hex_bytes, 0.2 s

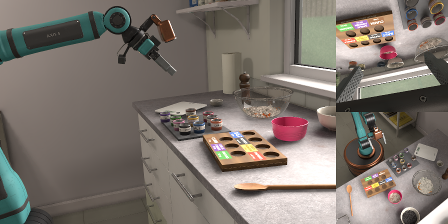R -9 139 1114, 66 74 10, -16 1 99, 110. Camera 410, -2 25 97, 100 7 0

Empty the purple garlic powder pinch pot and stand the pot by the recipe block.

7FF80E8027F87D8818000
